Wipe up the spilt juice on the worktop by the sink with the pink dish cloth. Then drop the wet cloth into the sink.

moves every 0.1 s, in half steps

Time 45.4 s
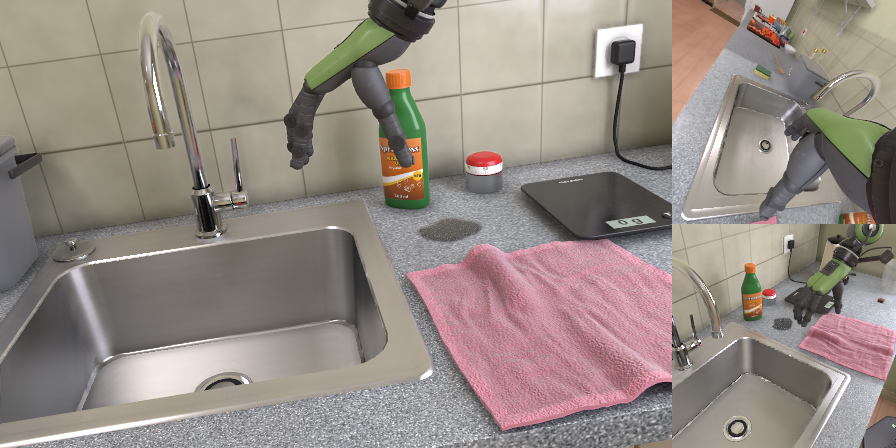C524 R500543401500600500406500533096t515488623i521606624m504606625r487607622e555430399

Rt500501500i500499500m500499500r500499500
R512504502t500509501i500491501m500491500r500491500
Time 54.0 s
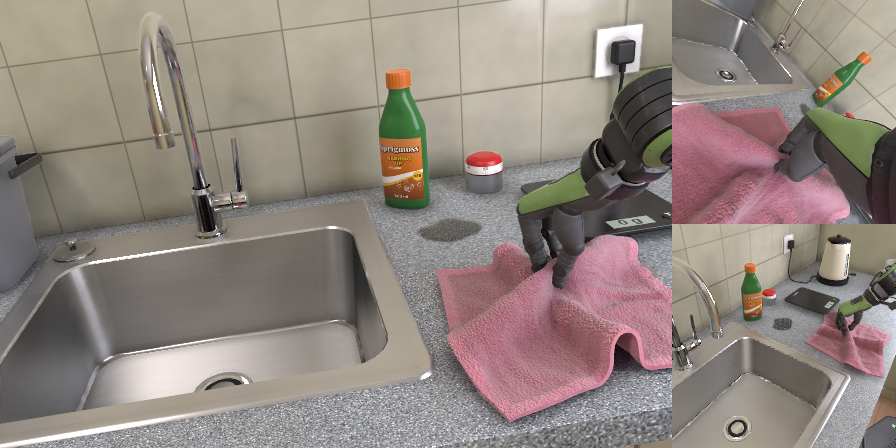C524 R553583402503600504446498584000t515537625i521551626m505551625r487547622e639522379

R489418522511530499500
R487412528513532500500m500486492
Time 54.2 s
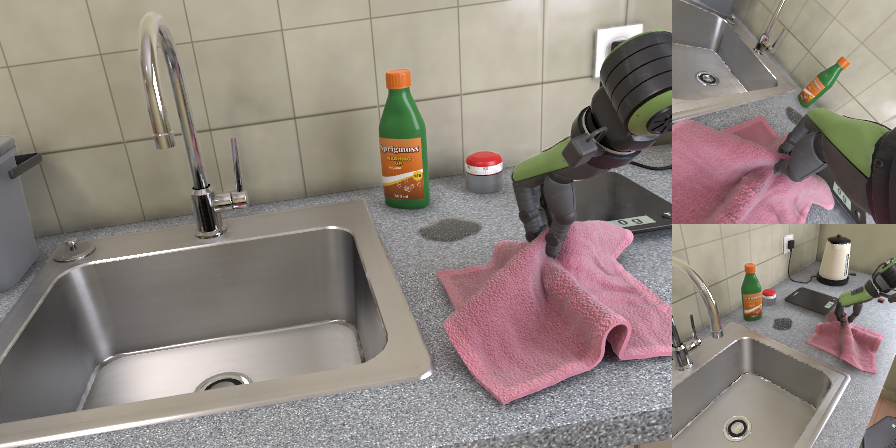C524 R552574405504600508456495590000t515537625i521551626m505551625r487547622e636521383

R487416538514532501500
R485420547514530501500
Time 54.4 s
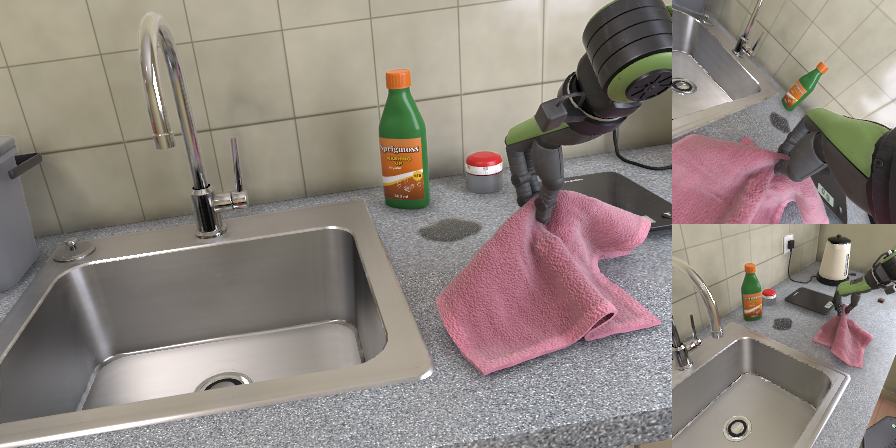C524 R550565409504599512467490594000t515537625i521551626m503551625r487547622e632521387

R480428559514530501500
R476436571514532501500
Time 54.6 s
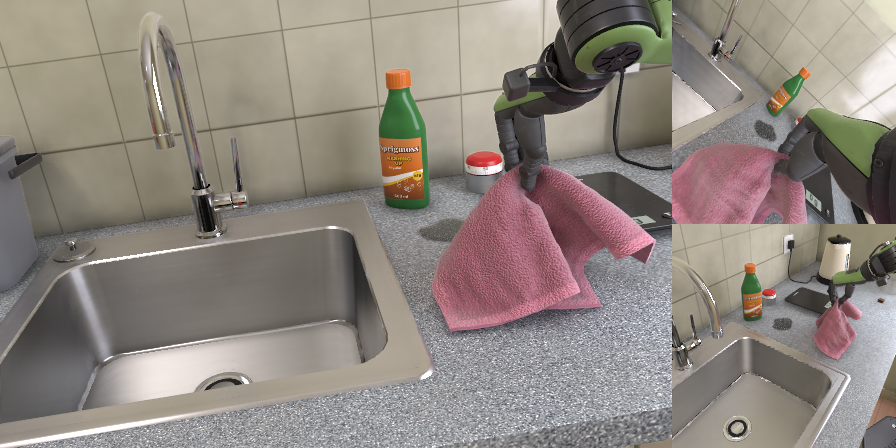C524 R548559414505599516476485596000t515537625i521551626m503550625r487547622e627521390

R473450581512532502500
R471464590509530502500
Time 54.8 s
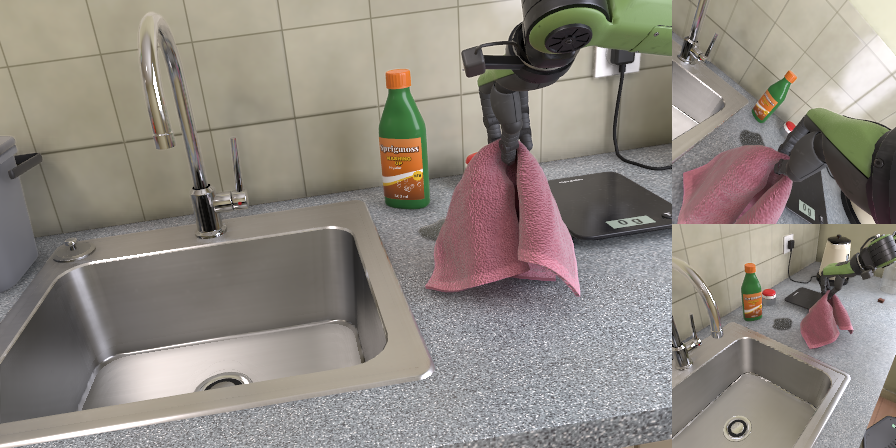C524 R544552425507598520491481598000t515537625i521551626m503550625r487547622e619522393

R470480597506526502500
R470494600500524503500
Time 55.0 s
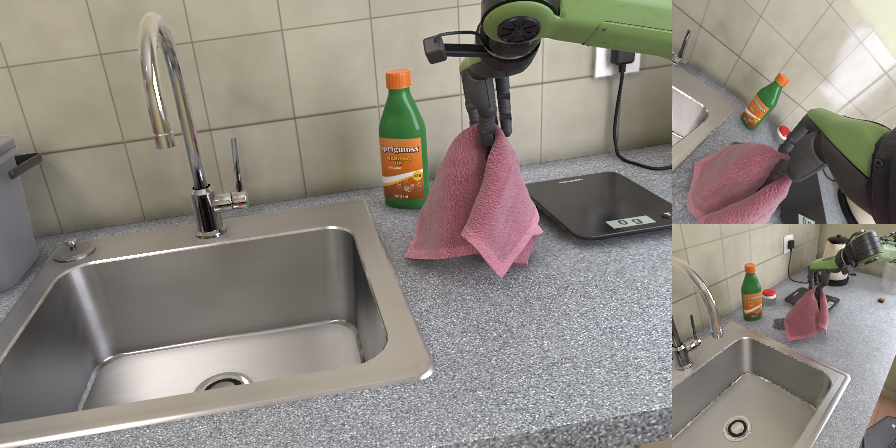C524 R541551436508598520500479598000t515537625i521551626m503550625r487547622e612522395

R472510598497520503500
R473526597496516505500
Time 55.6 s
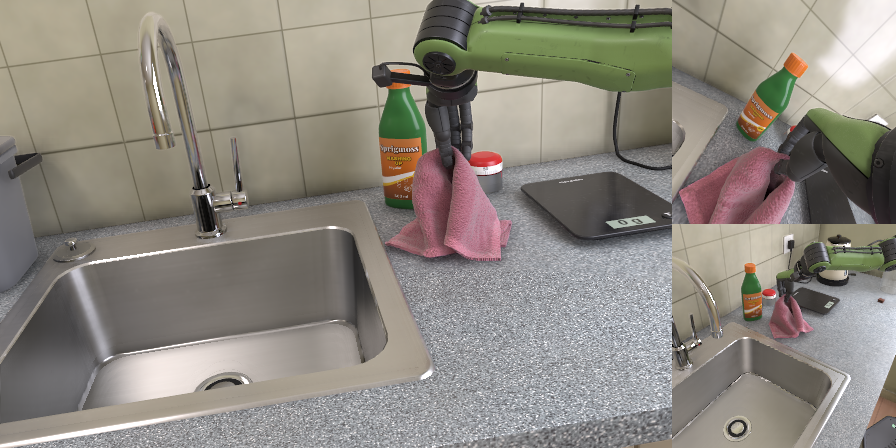C524 R534568460505600509516491598000t515537625i521551626m503550625r487547622e594524395

R497594516489502504500
R501584506491502505500
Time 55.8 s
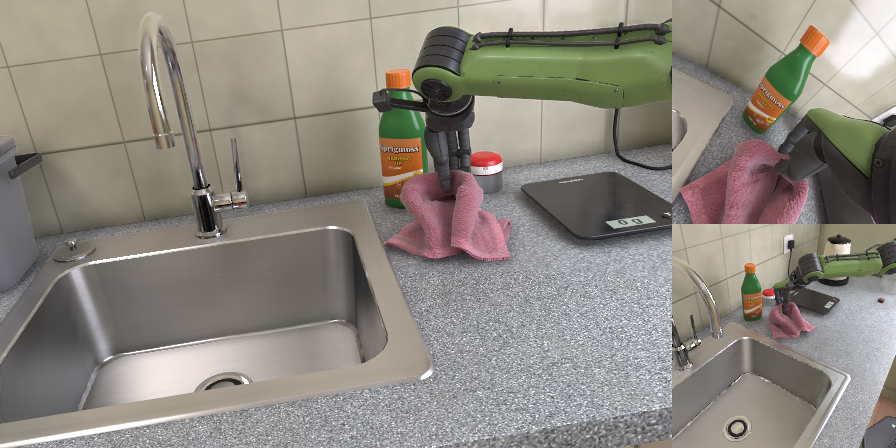C524 R533578461504600504517495598000t515537625i521551626m503550625r487547622e590526393

R503566500493502505500
R504546498
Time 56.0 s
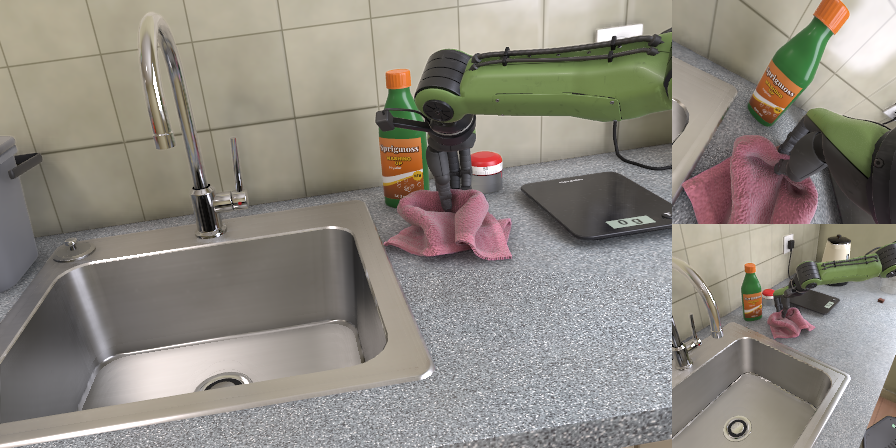C524 R533584461502600502518498598000t515537625i521551626m503550625r487547622e588527392

R503524500499500502500
hold
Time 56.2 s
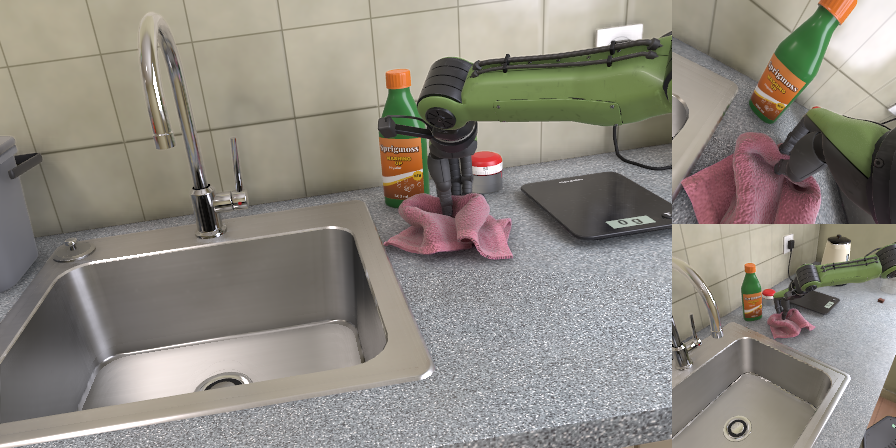C524 R533586461502600501518498598000t515537625i521551626m503550625r487547622e588528391

hold
hold
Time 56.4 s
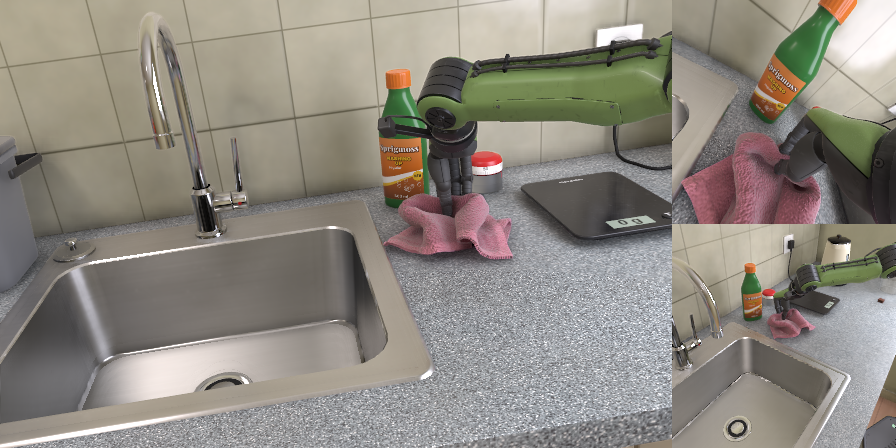C524 R533586461502600501518498598000t515537625i521551626m503550625r487547622e587528391

hold
R504502498
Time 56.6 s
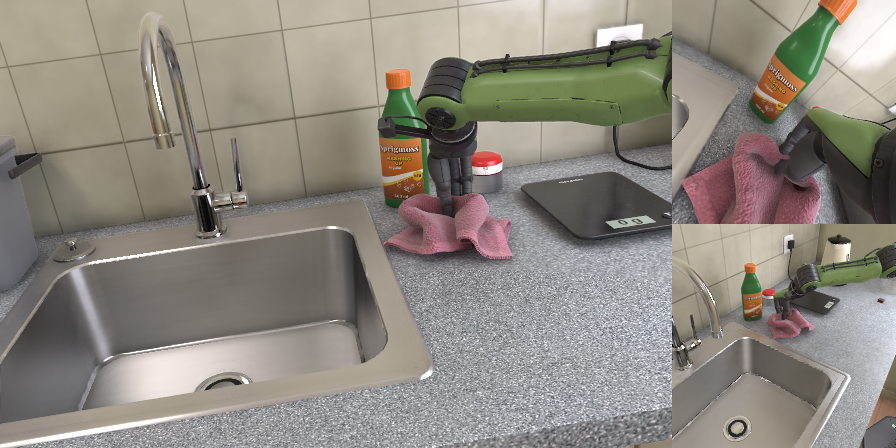C524 R533586461502600501518498598000t515537625i521551626m503550625r487547622e587528391

R511504499500500497500
R517506501499500494500
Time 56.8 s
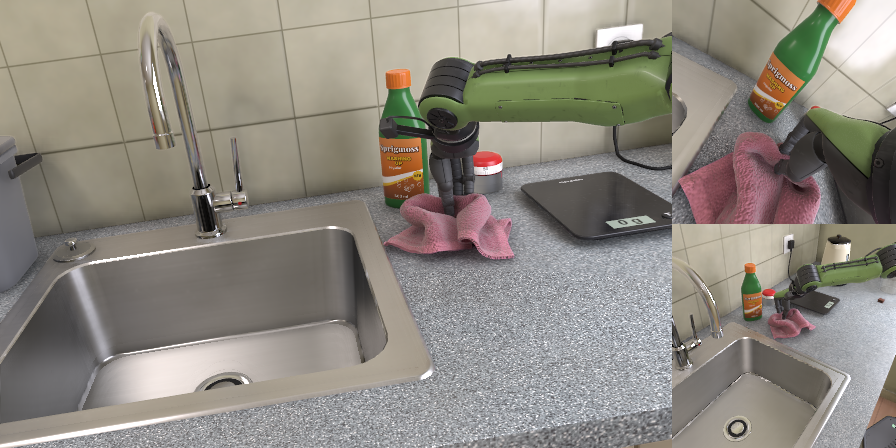C524 R535586461503600501518498598000t515537625i521551626m503550625r487547622e588528391

R525506507501502493500
R527504517
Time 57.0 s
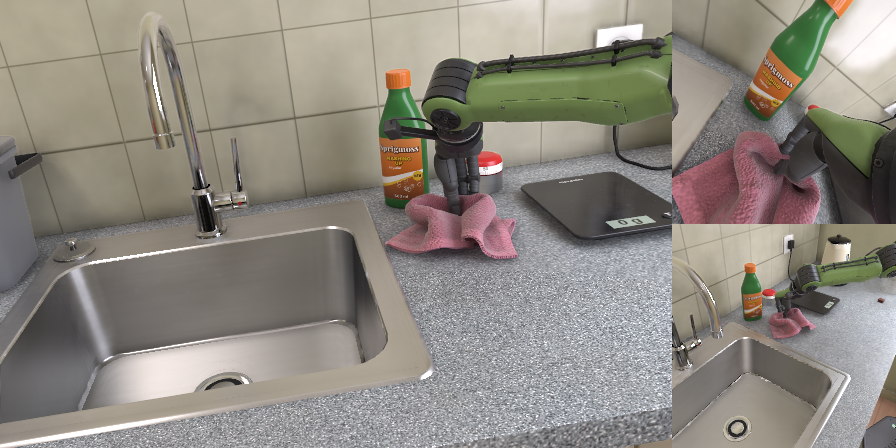C524 R536586462504600501518498598000t515537625i521551626m503550625r488547621e589527391

R522506533504500498500
R507506539503498503500
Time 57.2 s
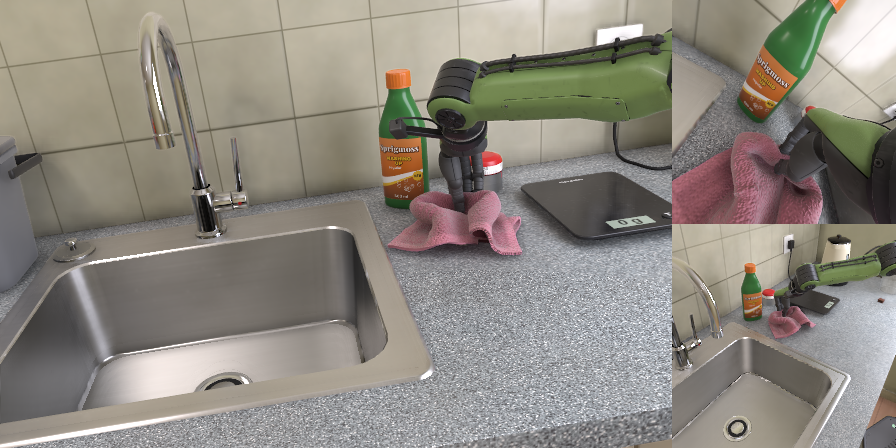C524 R539587466505600503518496598000t515537625i521551626m503550625r488547621e589527392

R482506522501498506500
R460506498498496509500
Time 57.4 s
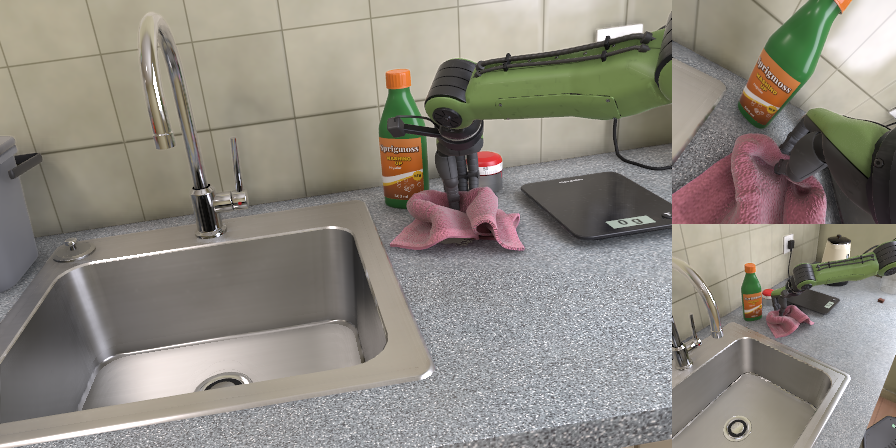C524 R536587467502600502518497598000t515537625i521551626m503550625r488547621e586526393

R451506475495496506500
R449504464493496505500
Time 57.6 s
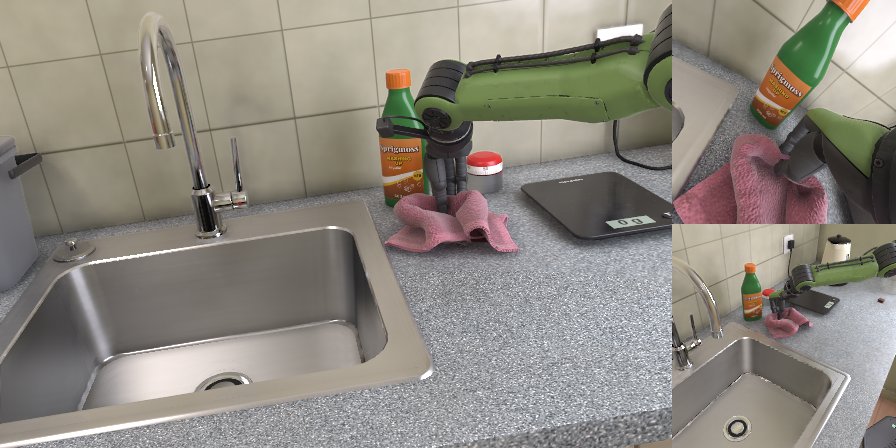C524 R531587465500600500516500599000t515537625i521551626m503550625r487547622e584526392

R445504463497494510500
R451504465498494512500
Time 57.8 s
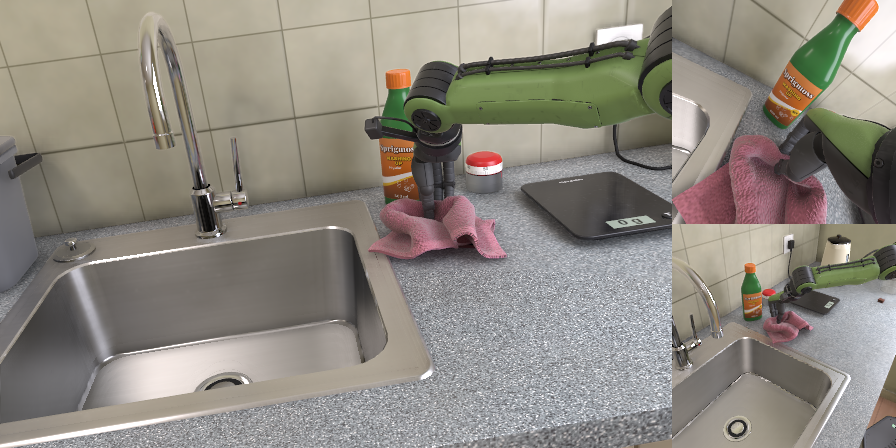C524 R525587461496600499514501599000t515537625i521551626m503550625r487547622e582527391

R478506454498498506500
R509506445497500497500
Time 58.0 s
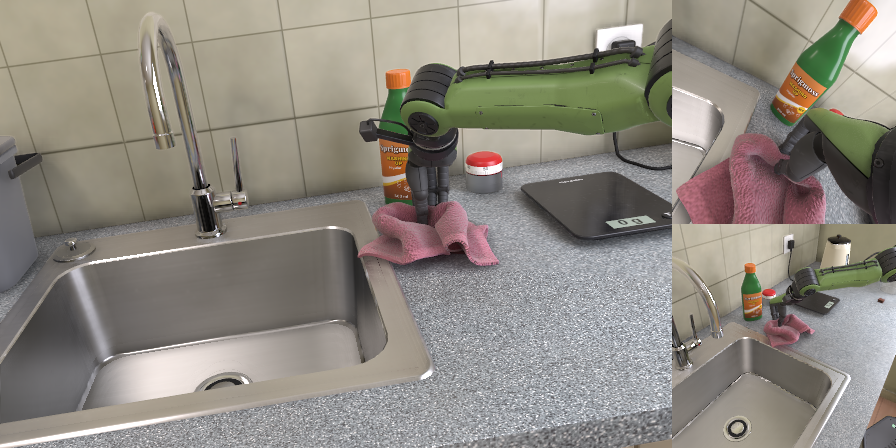C524 R524587456495600499513502599000t515537625i521551626m503550625r487547622e582529389

R533508447498502493500
R550508458500502490500
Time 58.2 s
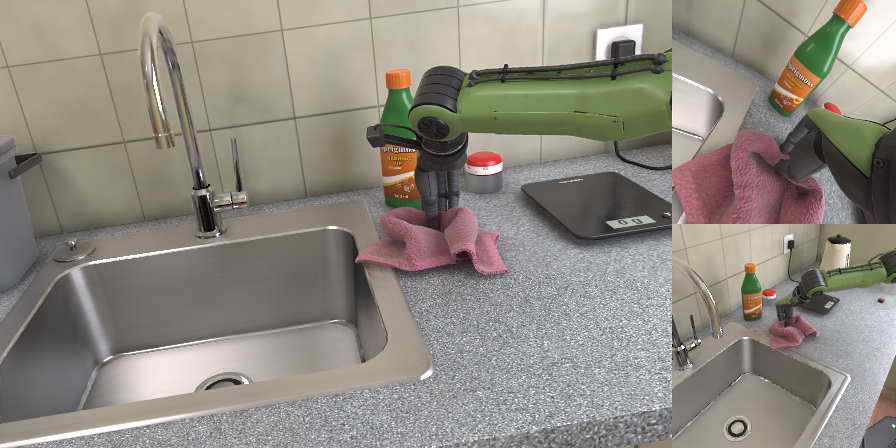C524 R528588451498600499514502599000t515537625i521551626m503550625r488547621e587531387

R560508477503504490500
R563508495505504491500
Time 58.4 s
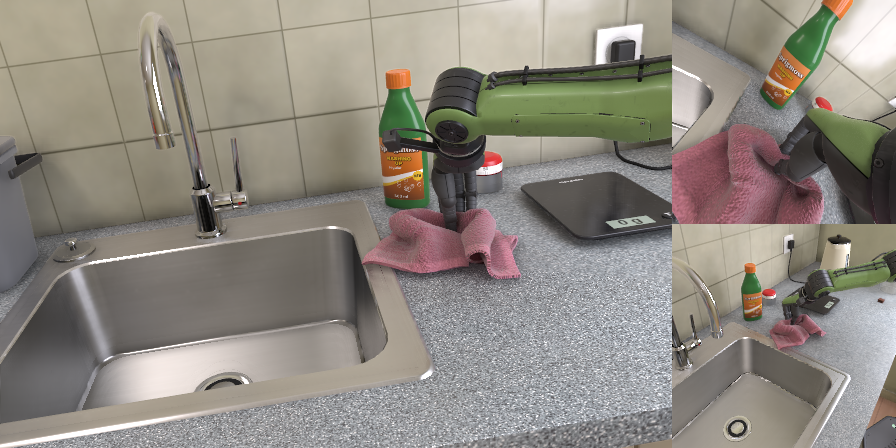C524 R534588449501600501515499599000t515537625i521551626m503550625r488547621e593532387

R561506514506504489500
R557506531508504491500
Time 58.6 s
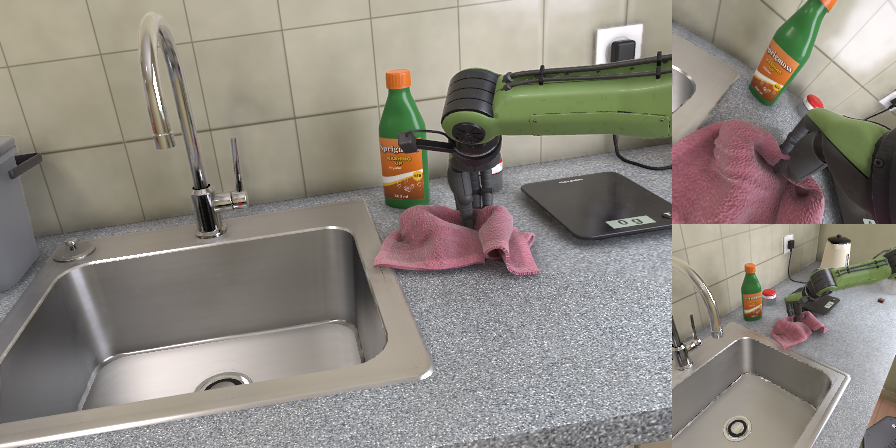C524 R540588451504600503516496599000t515537625i521551626m503550625r488547621e598531388

R543506548507502495500
R527504558505502497500
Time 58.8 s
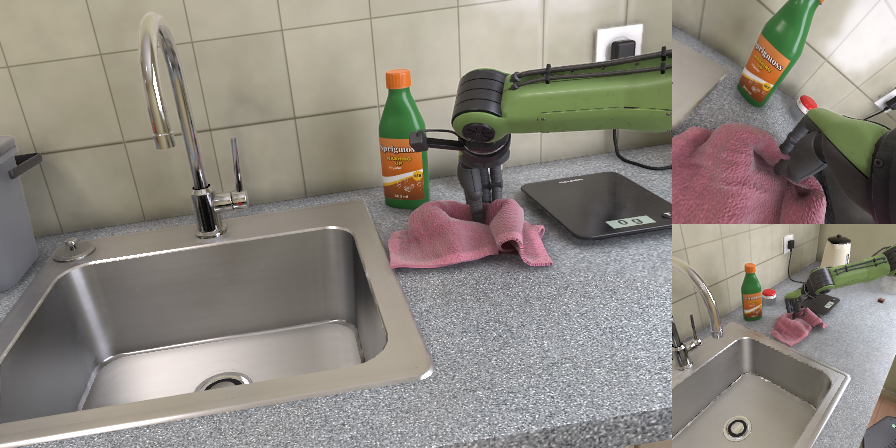C524 R544588457506600506517493598000t515537625i521551626m503550625r488547621e600529390

R508502563503500500500
R491502562502498504500
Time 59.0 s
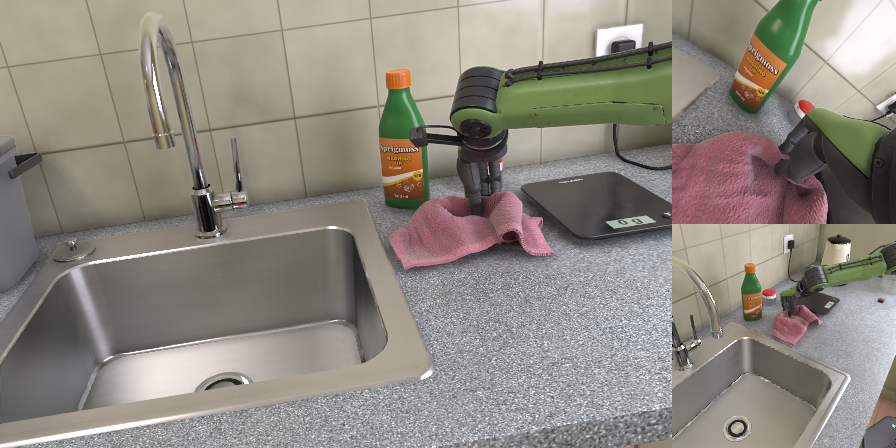C524 R544588464505600507517493598000t515537625i521551626m503550625r488547621e597528391

R473502555501498508500
R458500536500496510500
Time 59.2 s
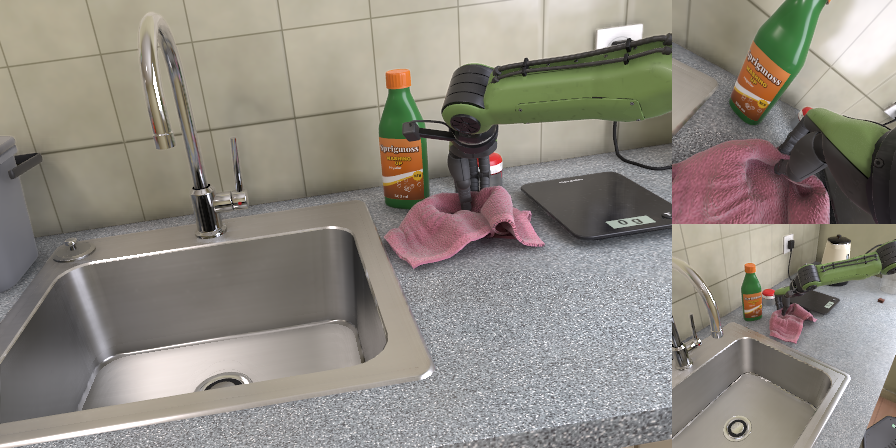C524 R540588469502600507517493598000t515537625i521551626m503550625r488547621e592526393

R453502501495496506500
R452504474490496502500
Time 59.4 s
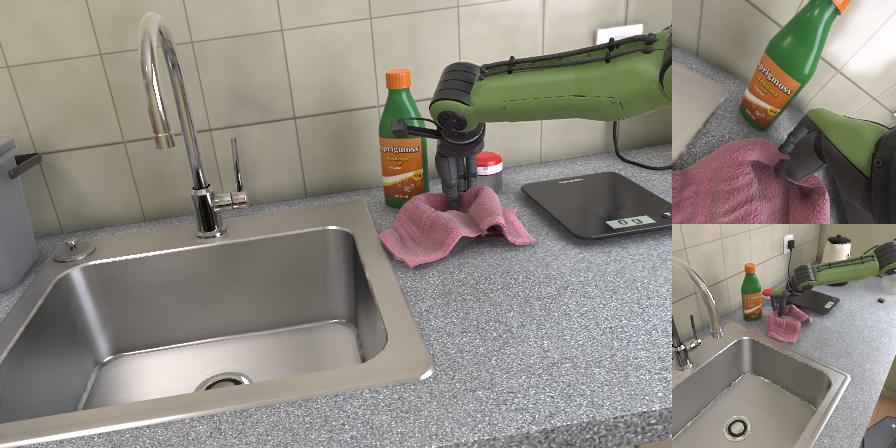C524 R535588468500600504515496599000t515537625i521551626m503550625r487547622e587526393

R448504463490496502500
R446504461493496505500
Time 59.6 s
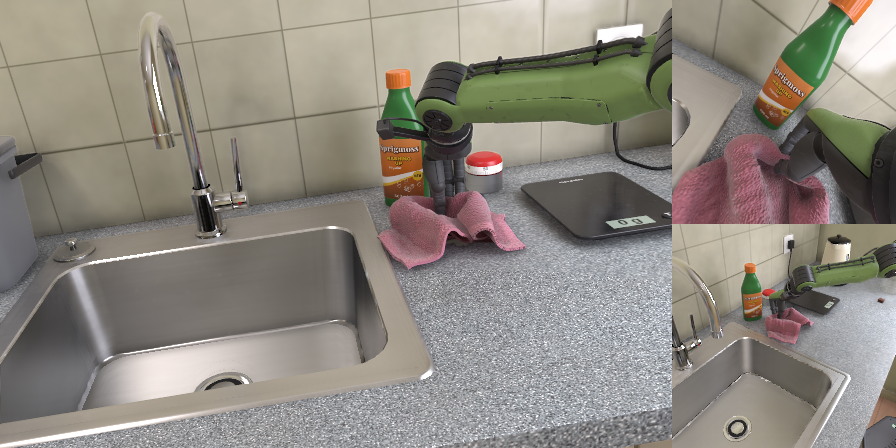C524 R531588465500600502514498599000t515537625i521551626m503550625r487547622e584526392

R446504461495494509500
R459504462498494509500
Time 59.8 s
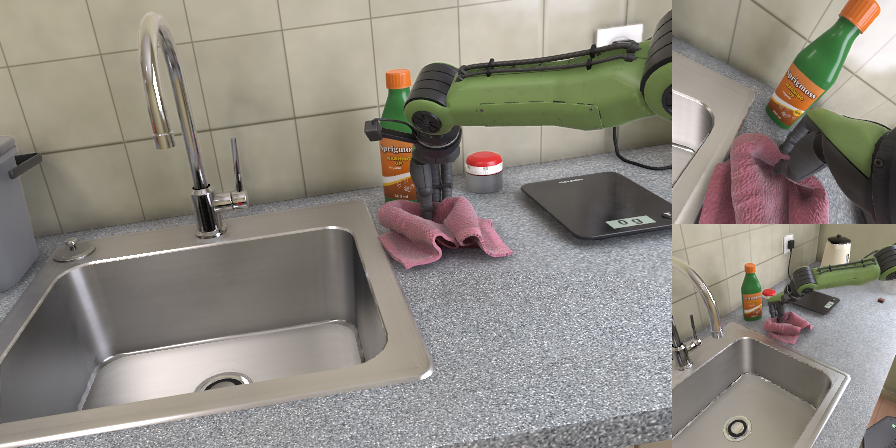C524 R524588460496600500512501599000t515537625i521551626m503550625r487547622e582528390

R485504452497498503500
R516504446497500495500
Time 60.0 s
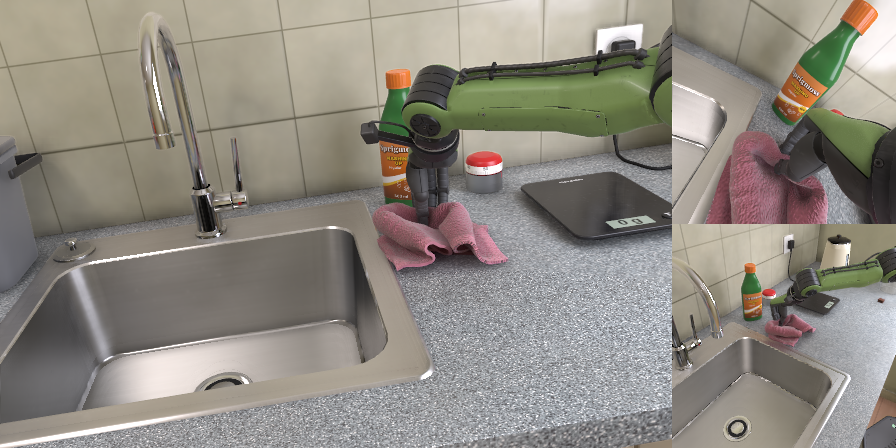C524 R524587455496600499511501599000t515537625i521551626m503550625r487547622e583529389

R540506450498500490500
R553506466500502490500
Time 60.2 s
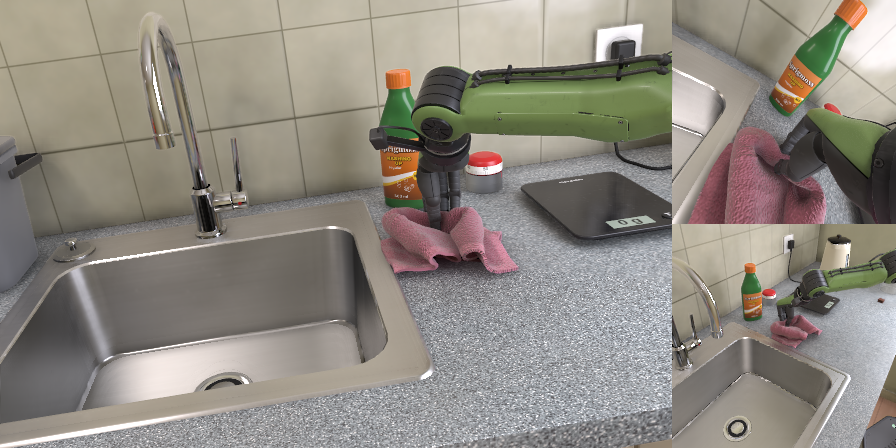C524 R529588450499600499511501599000t515537625i521551626m503550625r488547621e588531387

R560506490503504490500
R556506510505504491500
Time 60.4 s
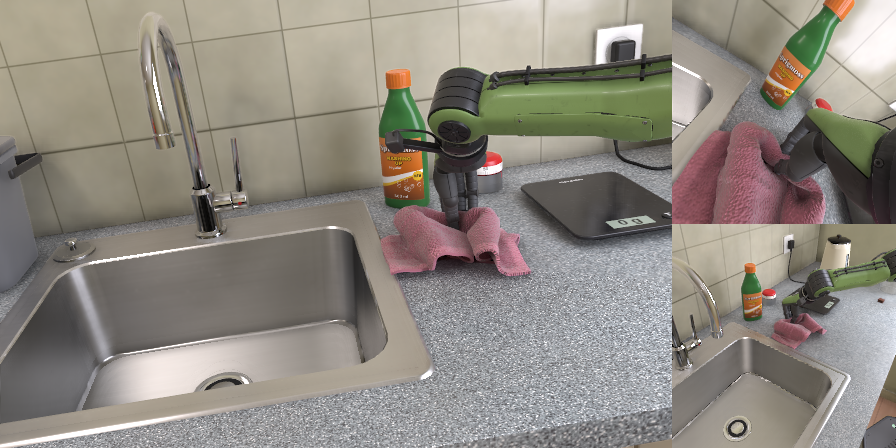C524 R535588450503600501513499599000t515537625i521551626m503550625r488547621e594531387

R544506525505502494500
R529506534507502498500
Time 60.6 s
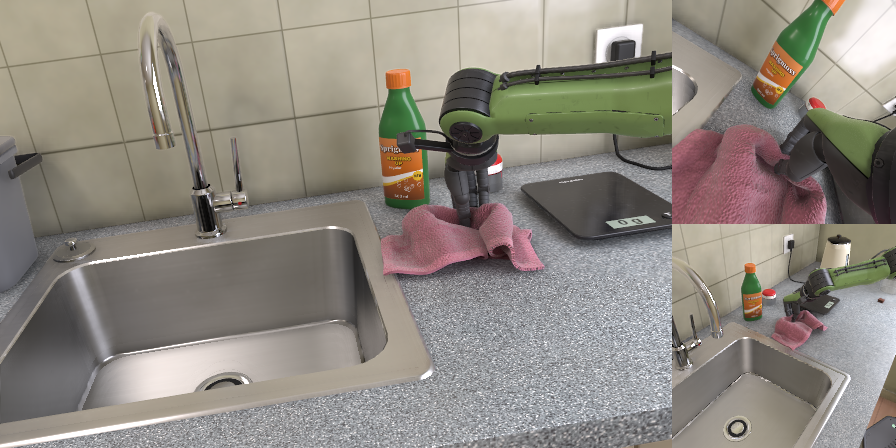C524 R539588453504600503513496599000t515537625i521551626m503550625r488547621e597531388

R516504534504500501500
R507504529503500503500
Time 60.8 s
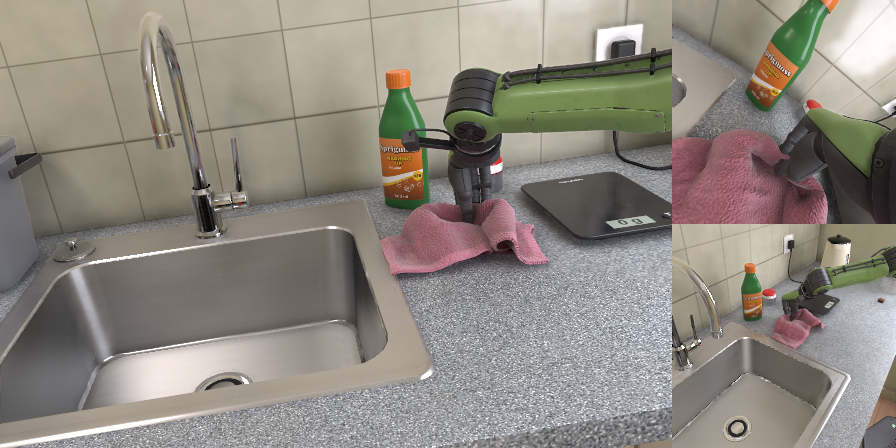C524 R540588457504600505514495599000t515537625i521551626m503550625r488547621e597530389

R503504518
R502504507502500501500
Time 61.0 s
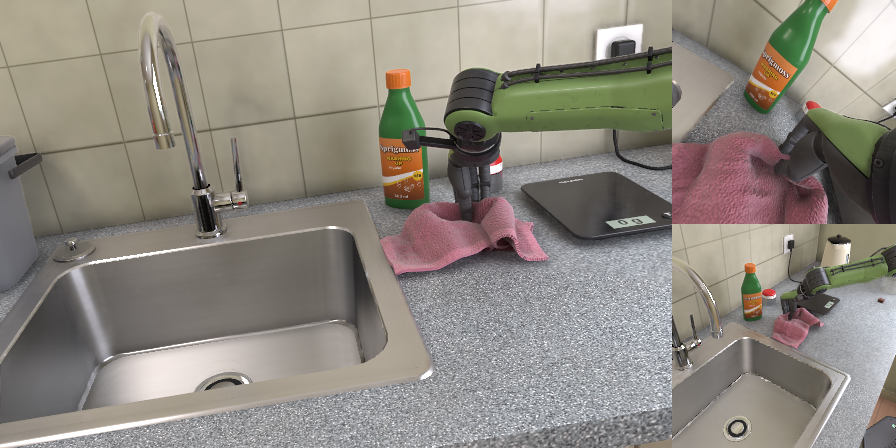C524 R540588458503600505514494599000t515537625i521551626m503550625r488547621e597529390

hold
R503504503
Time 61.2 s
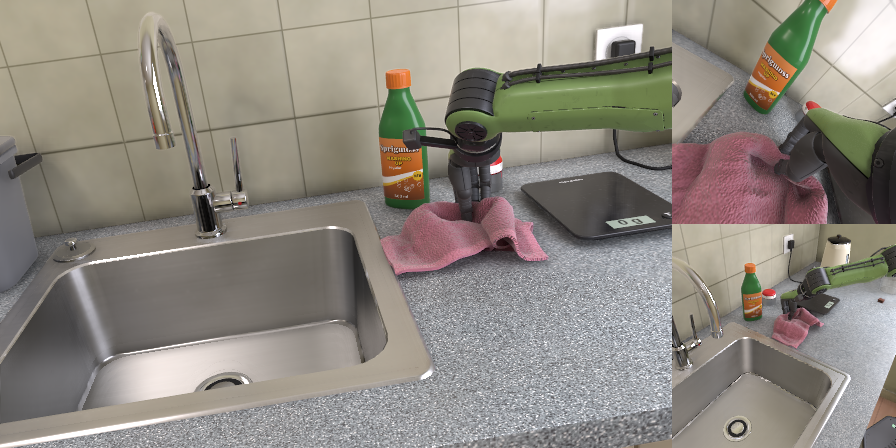C524 R540588458503600506514494599000t515537625i521551626m503550625r488547621e597529390

hold
R500496500
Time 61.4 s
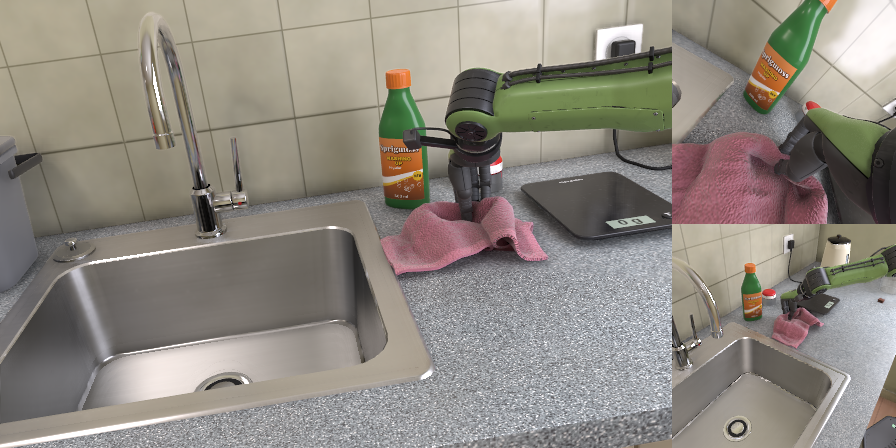C524 R540588458503600506514494599000t515537625i521551626m503550625r488547621e597529390

R497478497501500496500
R493456496502500494500
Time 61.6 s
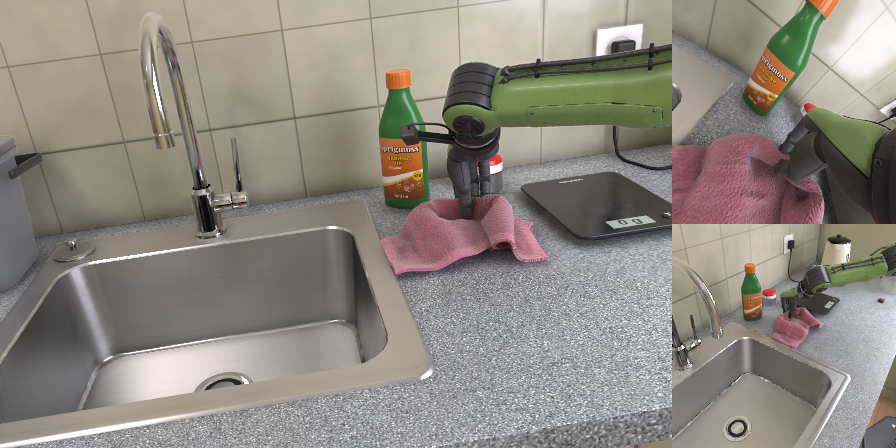C524 R540585458504600506514493599000t515537625i521551626m503550625r488547621e597529390

R486430491504498493500
R480414486504498493500
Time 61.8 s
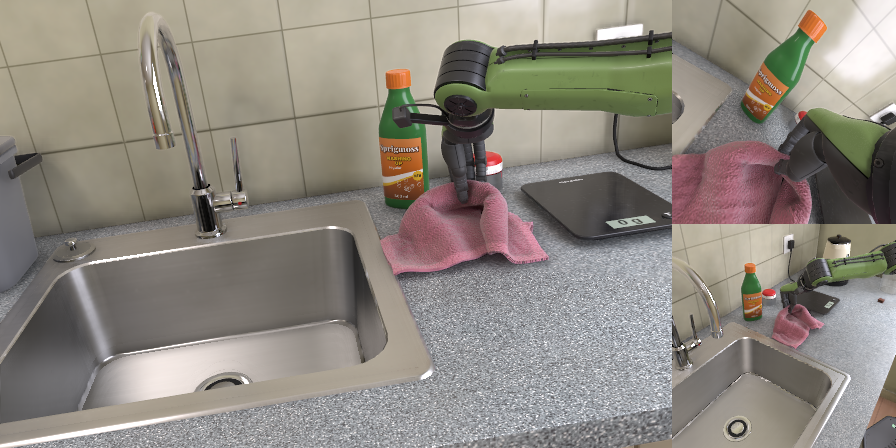C524 R538579457506600507513492599000t515537625i521551626m503550625r488547621e597528392

R477404484504498493500
R472404480501496493500
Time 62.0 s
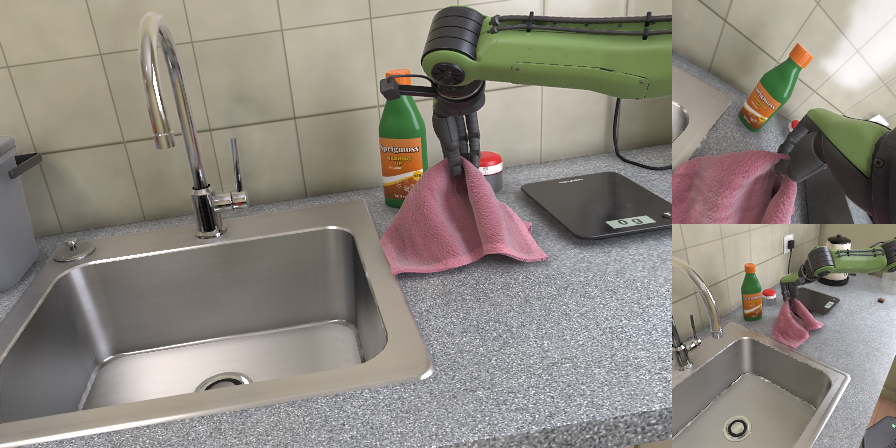C524 R535566455509599509512490599000t515537625i521551626m503550625r488547621e596526393

R463408475499492494500
R453416469498488499500
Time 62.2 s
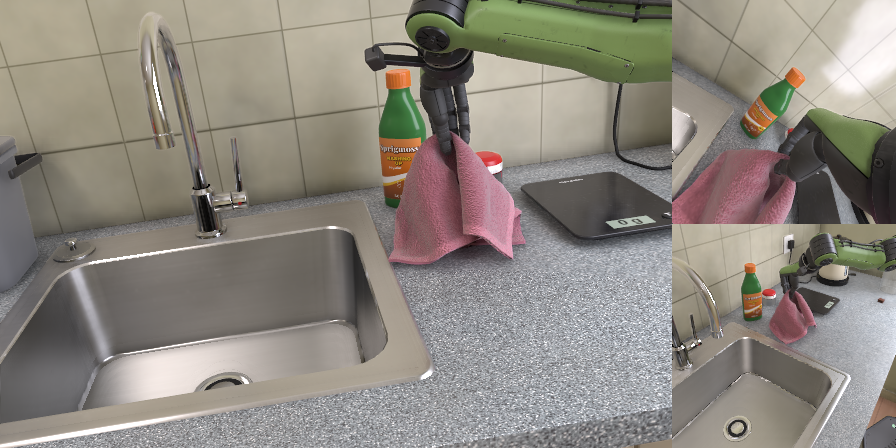C524 R531556452511599509508490599000t515537625i521551626m503550625r488547621e593524395

R442426460495486503500
R433440453492484504500
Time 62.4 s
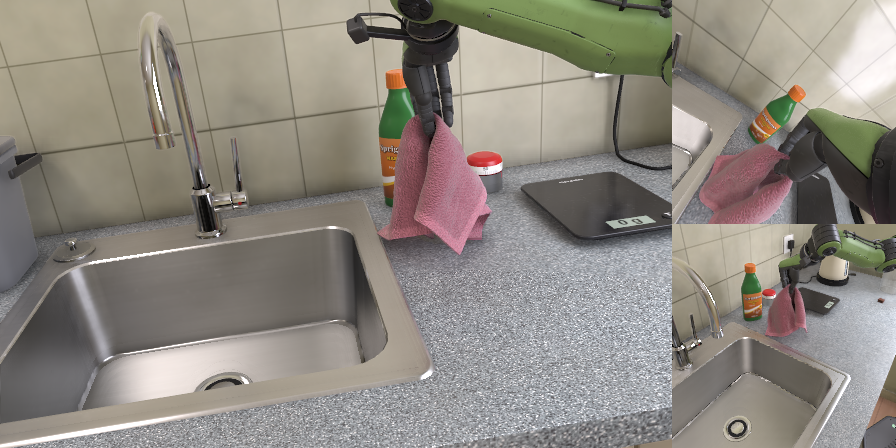C524 R526550449509599508504491600000t515537625i521551626m503550625r488547621e589524395

R425456449489480507500
R419472447488478508500
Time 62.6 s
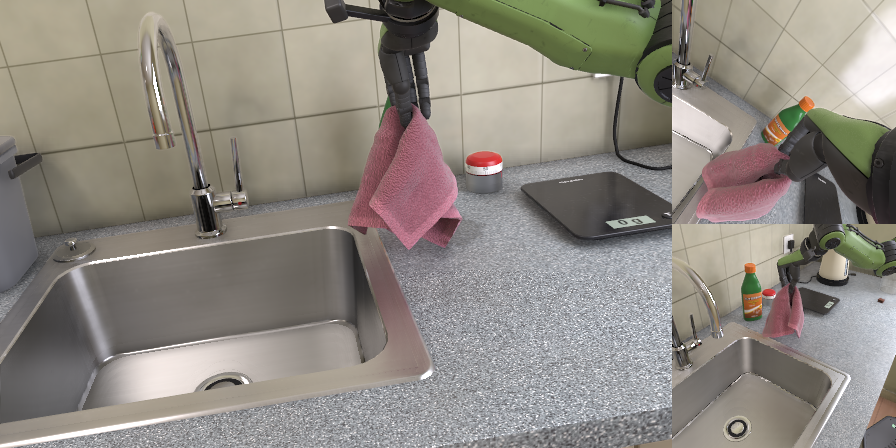C524 R516544442506600504495496600000t515537625i521551626m503550625r488547621e582524393

R415484446487476507500
R413492445487474507500
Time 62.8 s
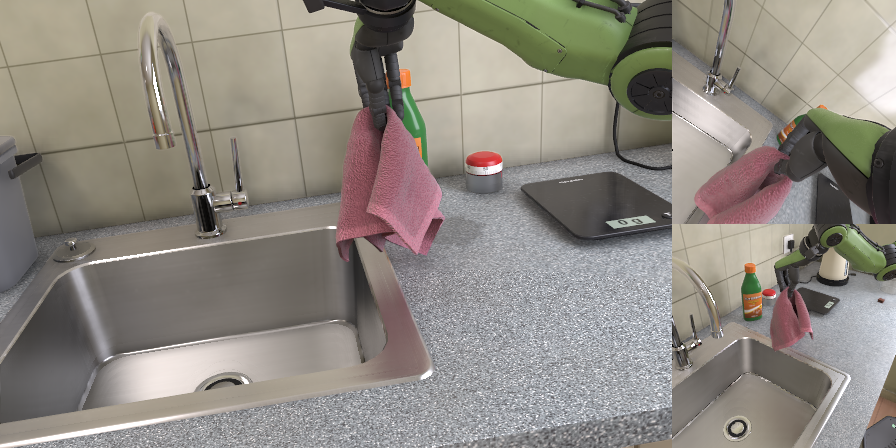C524 R509543438504600500488500599000t515537625i521551626m503550625r488547621e575525390

R413500442488474508500
R413508442490474510500
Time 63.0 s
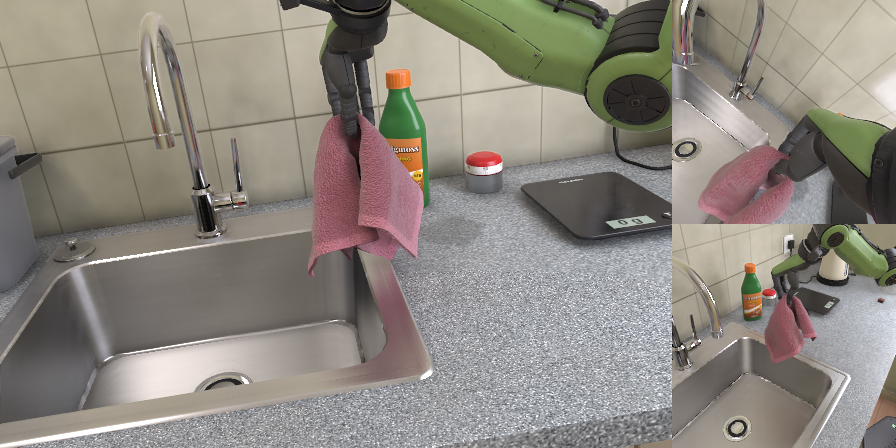C524 R498543430500600495476505597000t515537625i521551626m503549624r488547621e568526387

R415514443490474510500
R418528446491476508500
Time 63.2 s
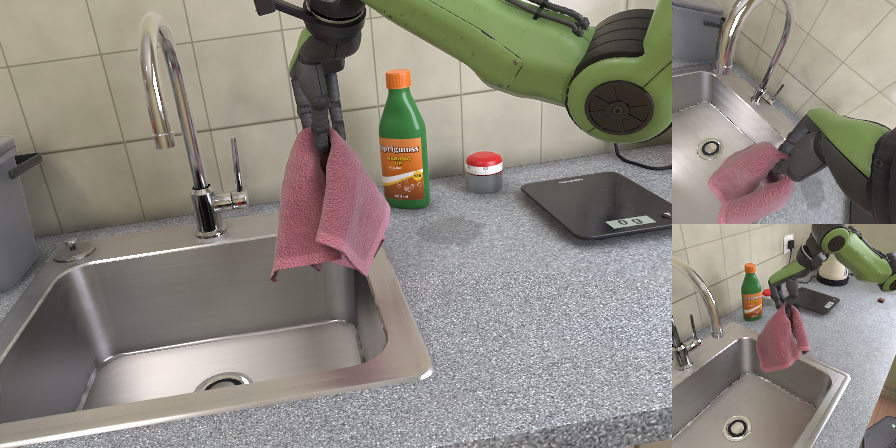C524 R488545424498600491466508594000t515537625i521551626m503549624r488547621e562527382

R424544448492476506500
R431562454493478505500
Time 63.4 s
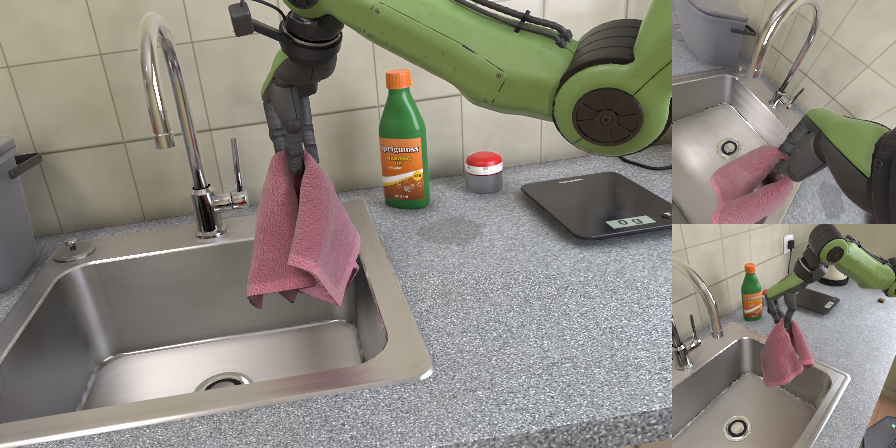C524 R480551418497599488458510590000t515537625i521551626m503549624r488547621e558528378

R445576463493482505500
R459586472495486503500
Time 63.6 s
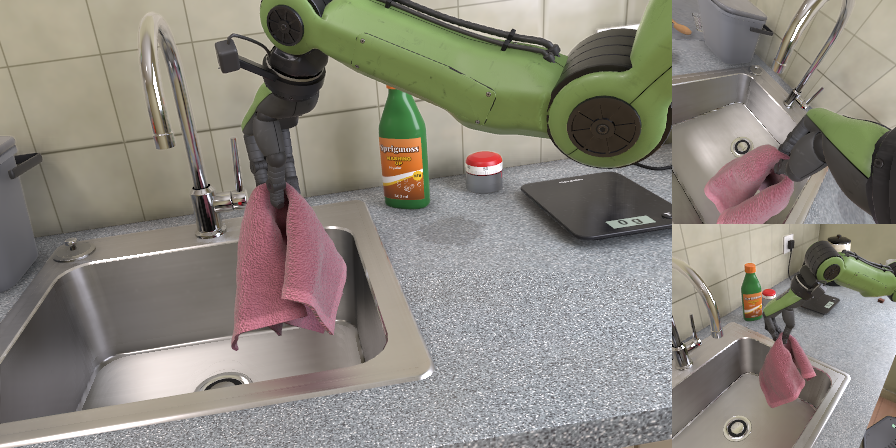C524 R475560414497599485452511587000t515537625i521551626m503549624r488547621e555529374

R471596479496488502500
R480596486496490502500
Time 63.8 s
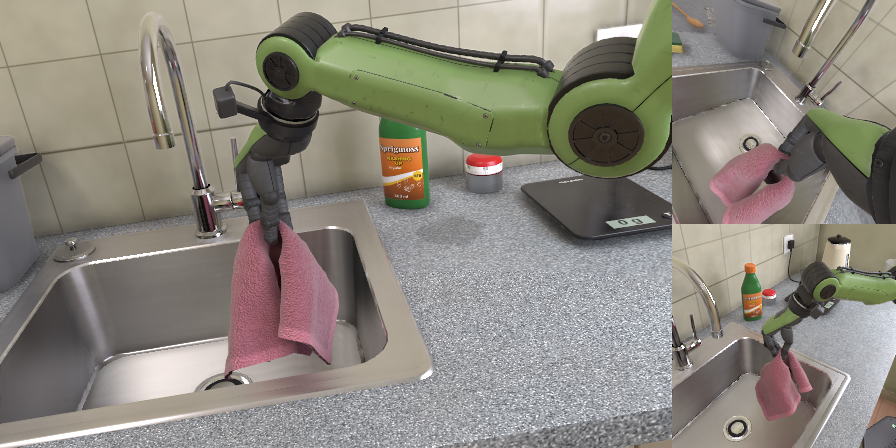C524 R472570412497599484449513585000t515537625i521551626m503549624r488547621e554530371

R488588493499494502500
R492574494500496503500
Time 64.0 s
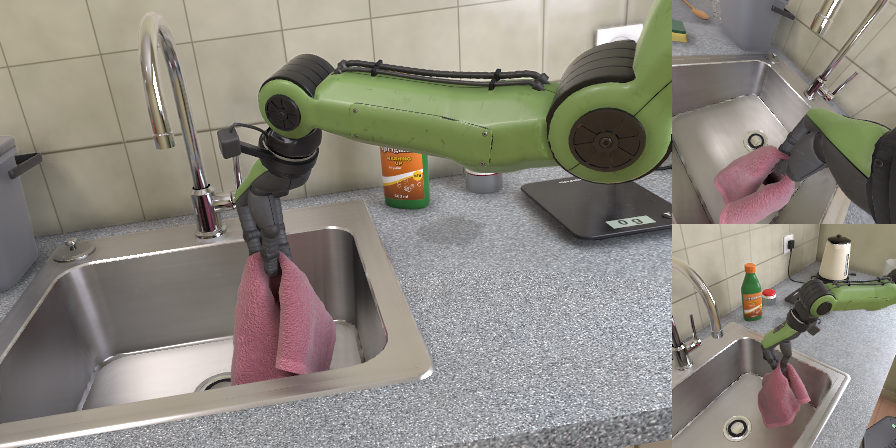C524 R471579412497598483447513584000t515537625i521551626m503549624r488547621e553531369

R495554496500498503500
R500534497500498503500
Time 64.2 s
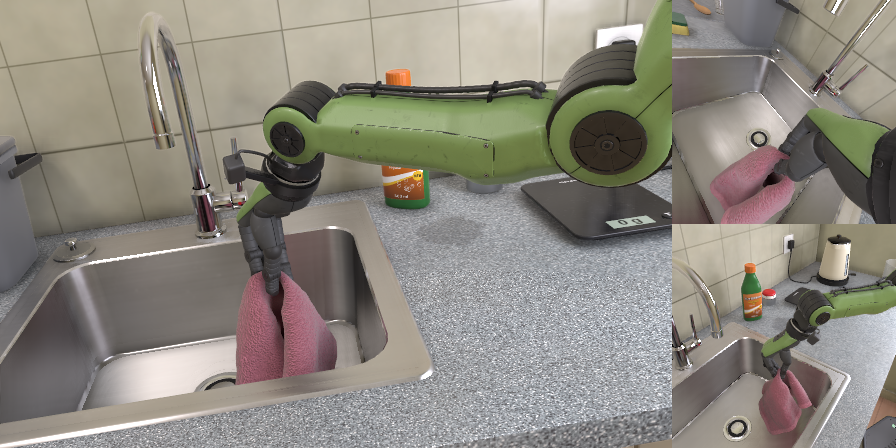C524 R470584411496598483446513583000t515537625i521551626m503549624r488547621e553531368

hold
hold
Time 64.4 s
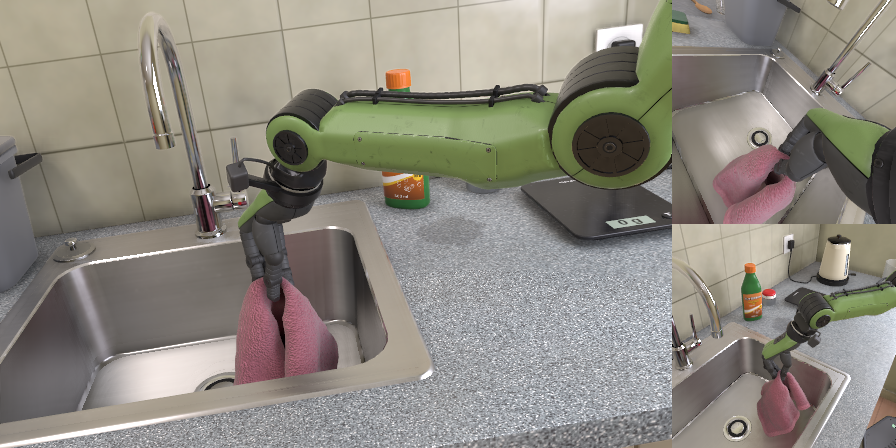C524 R470586411496598483445512583000t515537625i521551626m503549624r488547621e553531368

R500498500
R500500500
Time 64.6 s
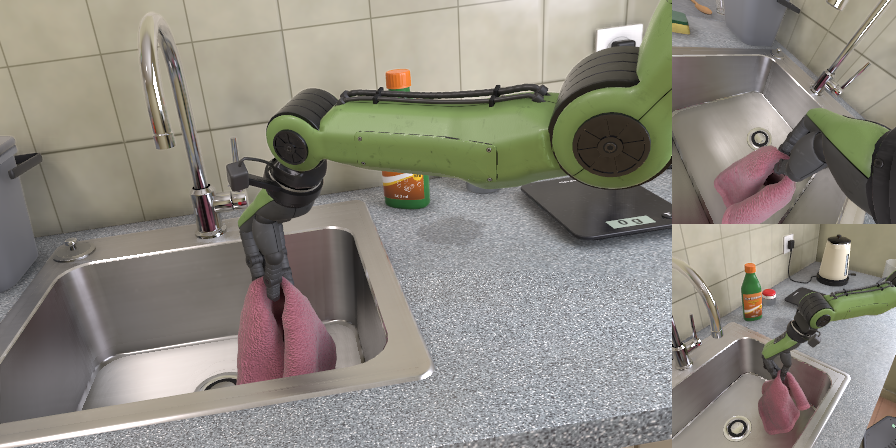C524 R470586411496598483445512583000t515537625i521551626m503549624r488547621e553531368

hold
hold
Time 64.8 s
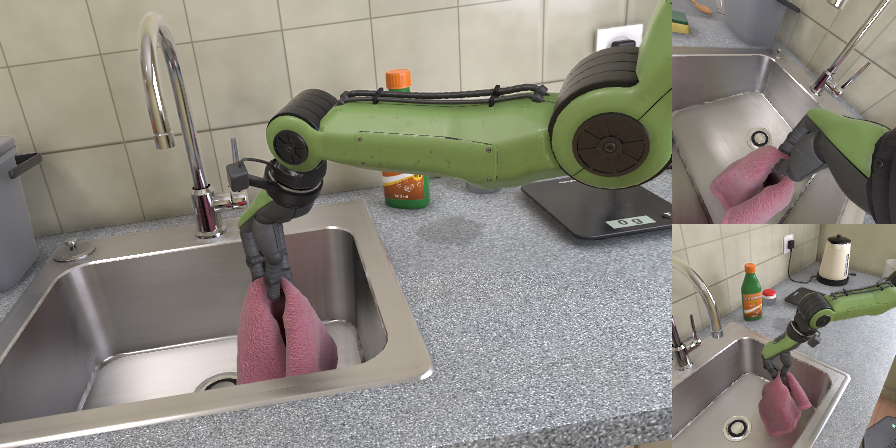C524 R470586411496598483446512583000t515537625i521551626m503549624r488547621e553531368

hold
hold
